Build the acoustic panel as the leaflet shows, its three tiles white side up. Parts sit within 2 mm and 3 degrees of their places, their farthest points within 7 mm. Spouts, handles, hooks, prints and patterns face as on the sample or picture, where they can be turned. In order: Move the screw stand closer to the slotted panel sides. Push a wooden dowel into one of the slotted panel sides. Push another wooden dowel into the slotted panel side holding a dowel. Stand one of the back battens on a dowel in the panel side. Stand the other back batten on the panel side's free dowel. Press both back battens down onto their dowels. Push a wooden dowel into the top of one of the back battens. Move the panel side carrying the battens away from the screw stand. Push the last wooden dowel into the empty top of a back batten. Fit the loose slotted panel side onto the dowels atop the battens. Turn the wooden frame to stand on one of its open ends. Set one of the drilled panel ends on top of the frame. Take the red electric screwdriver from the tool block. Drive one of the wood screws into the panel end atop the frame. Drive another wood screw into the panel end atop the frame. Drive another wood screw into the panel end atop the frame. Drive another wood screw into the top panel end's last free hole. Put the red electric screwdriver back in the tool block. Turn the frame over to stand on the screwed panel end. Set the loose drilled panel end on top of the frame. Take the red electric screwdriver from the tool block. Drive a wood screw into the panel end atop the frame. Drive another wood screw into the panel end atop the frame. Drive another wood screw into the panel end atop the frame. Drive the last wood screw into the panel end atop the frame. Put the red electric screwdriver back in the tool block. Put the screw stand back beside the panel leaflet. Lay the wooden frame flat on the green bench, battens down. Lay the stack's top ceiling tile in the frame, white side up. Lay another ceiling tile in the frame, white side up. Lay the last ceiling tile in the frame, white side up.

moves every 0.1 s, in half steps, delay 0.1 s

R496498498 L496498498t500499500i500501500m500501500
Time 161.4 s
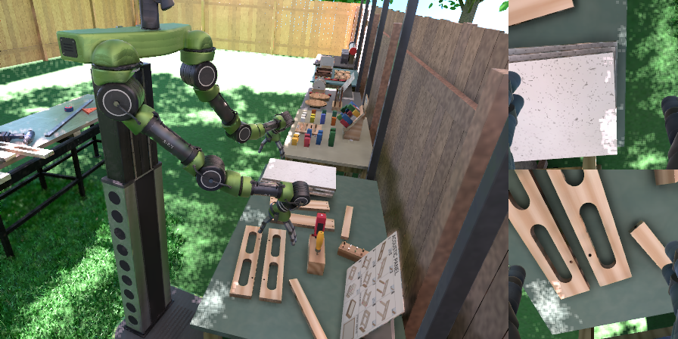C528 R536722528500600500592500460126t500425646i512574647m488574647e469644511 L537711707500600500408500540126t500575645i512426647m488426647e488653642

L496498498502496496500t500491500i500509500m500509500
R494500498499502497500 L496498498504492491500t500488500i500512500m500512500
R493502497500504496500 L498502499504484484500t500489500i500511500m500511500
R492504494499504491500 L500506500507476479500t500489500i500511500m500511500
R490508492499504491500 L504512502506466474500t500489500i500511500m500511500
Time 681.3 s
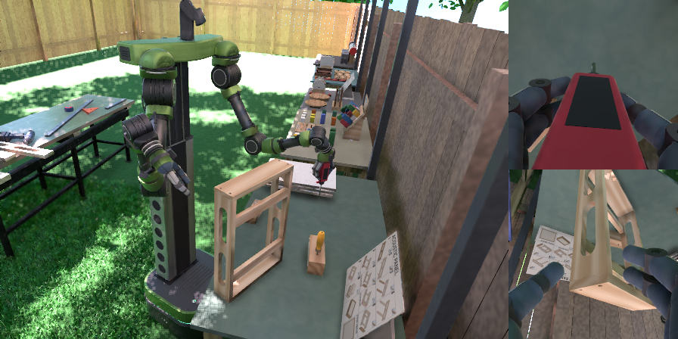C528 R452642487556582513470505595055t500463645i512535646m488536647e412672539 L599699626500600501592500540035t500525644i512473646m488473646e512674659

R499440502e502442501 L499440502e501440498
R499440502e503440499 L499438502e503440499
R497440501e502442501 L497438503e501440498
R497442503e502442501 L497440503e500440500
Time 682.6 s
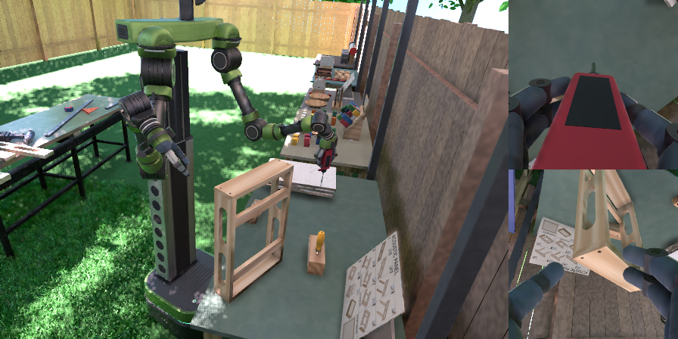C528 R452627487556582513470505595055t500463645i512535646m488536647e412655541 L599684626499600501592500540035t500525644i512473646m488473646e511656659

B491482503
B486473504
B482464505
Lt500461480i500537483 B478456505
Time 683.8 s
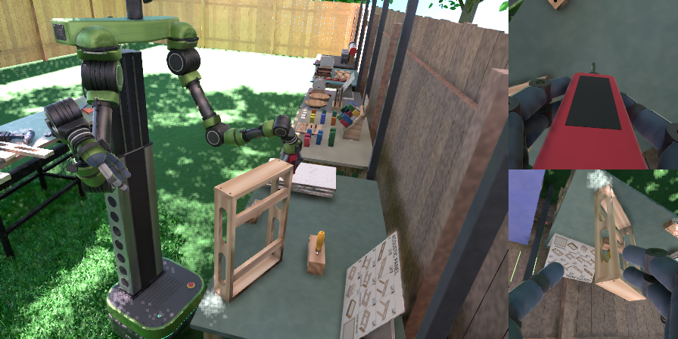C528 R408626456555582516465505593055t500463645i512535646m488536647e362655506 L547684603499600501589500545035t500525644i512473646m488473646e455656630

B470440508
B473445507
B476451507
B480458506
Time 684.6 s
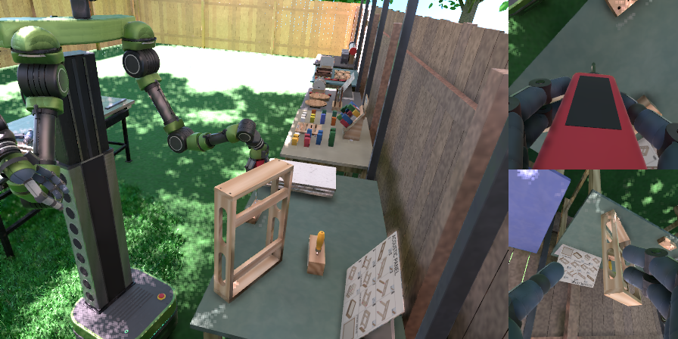C528 R379627434554582518462505592055t500463645i512535646m488536647e334655484 L513683586500600501588500548035t500525644i512473646m488473646e423656611

hold
hold
hold
hold
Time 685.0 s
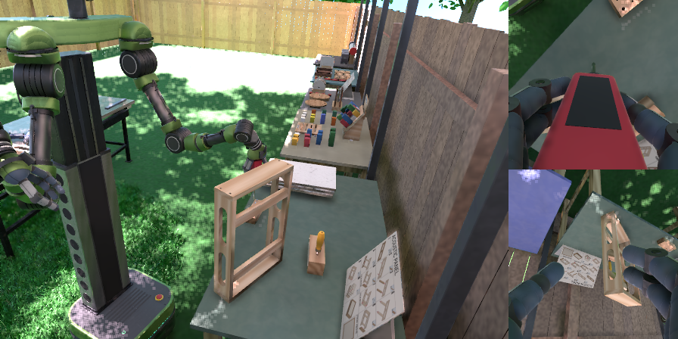C528 R379626434554582518461505592055t500463645i512535646m488536647e334655484 L513684586499600501588500548035t500525644i512473646m488473646e423656611

hold
L498502521500502500500
L505514545500504500500
R500498504 L514530581498506499500
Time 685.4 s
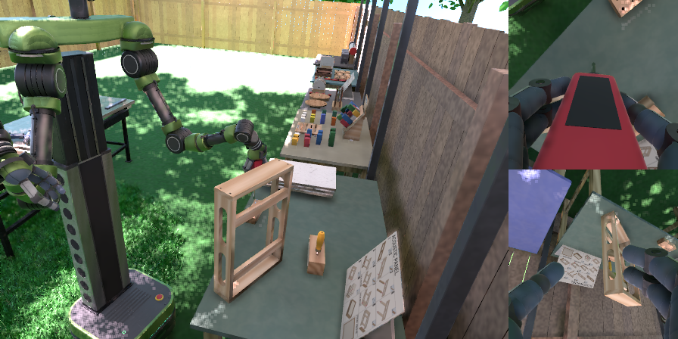C528 R378626433554582518461505592055t500463645i512535646m488536647e334655484 L512684587499600501588500547035t500525644i512473646m488473646e422657612

L520540608497508501500
L523548628498508499500
L523554637498508499500
L522556641
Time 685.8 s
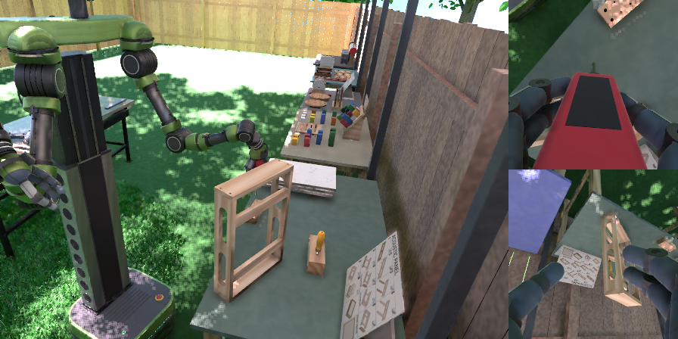C528 R379626434554582518461505592055t500463645i512535646m488536647e334655484 L515690602499600500590501544035t500525644i512473646m488473646e420659619

L522560641500506500500
L522562641500506500500
L523566639500506500500
L522572637498506499500
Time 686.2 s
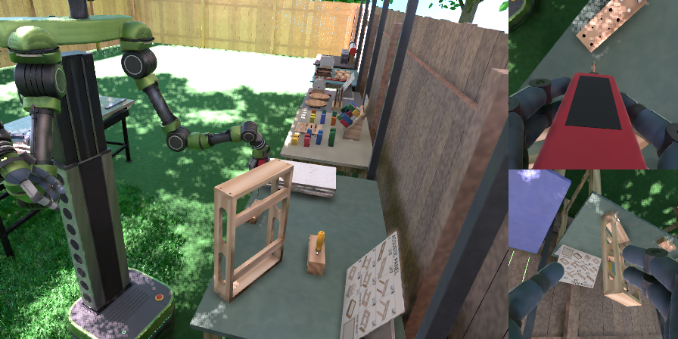C528 R378626434554582518461505592055t500463645i512535646m488536647e334655484 L519701625499600500591501541035t500525644i512473646m488473646e419660627

L521578632498506499500
L519586616
L516590597501504498500
L509582567501504498500
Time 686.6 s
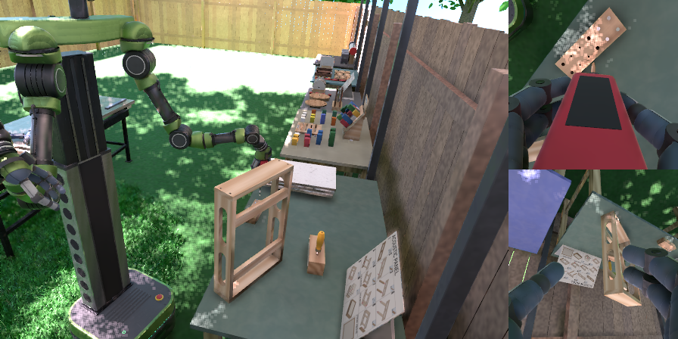C528 R378626434554582518461505592055t500463645i512535646m488536647e334655484 L522712642498600499592502539035t500525644i512473646m488473646e421660633

L504568538
L499544517
hold
hold
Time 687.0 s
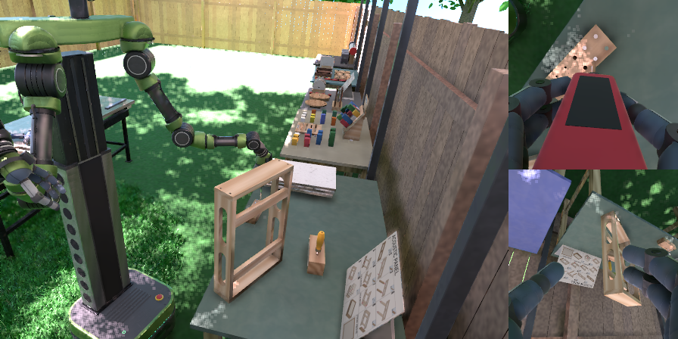C528 R379626434554582518461505592055t500463645i512535646m488536647e334655484 L524723648499600499593501537035t500525644i512473646m488473646e422659635

Lt500462481m500537482
hold
hold
L500508500
L502520501
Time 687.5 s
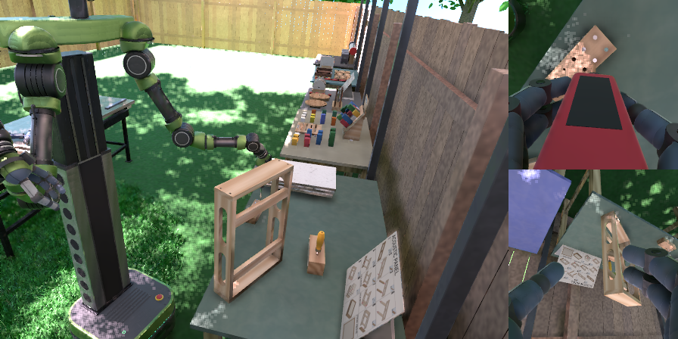C528 R378626434554582518461505592055t500463645i512535646m488536647e334655484 L524724648499600499593501537035t500526644i512474646m488474646e422659635

L502526501
L502524501
L499518502
L499514502
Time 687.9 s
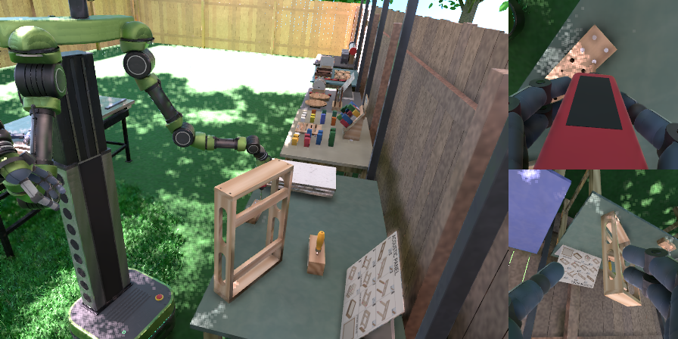C528 R379626434554582518461505592055t500463645i512535646m488536647e334655484 L524728648499600499593501537035t500526644i512474646m488474646e423658635

L497510501
hold
hold
hold
